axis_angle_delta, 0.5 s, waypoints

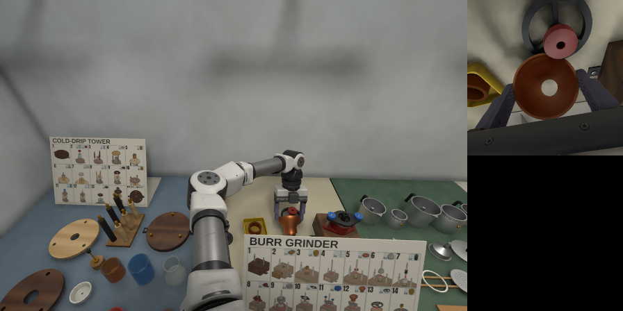R 744 -174 838, -39 -3 -92, 8 -100 0, 83. Base. Camera 257 6 1483, 80 5 -60, 6 -100 0

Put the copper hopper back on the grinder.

position: -1.5 -1.3 9.6; rotation: -0.40 -0.44 -0.80 33.4; gripper: 7.3
base: 0.0 0.0 0.0
